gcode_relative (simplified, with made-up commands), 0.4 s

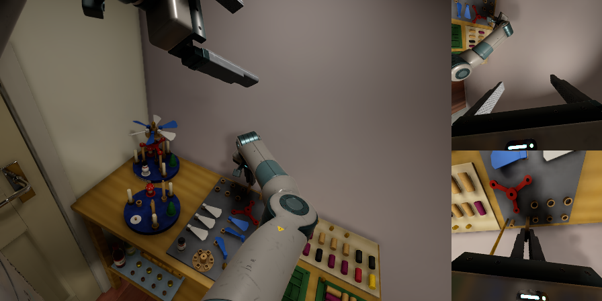R 827 0 903, 35 -2 -94, 7 100 0, 11. L 518 -39 1504, 87 -20 -44, 46 64 61, 128. Base. Camera 163 -259 1610, 66 40 -63, 60 -79 12

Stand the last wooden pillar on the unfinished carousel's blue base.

T1 G91 G1 X-8.4 Y6.8 Z25.0 A0.0 B0.1 C1.0 S0.0
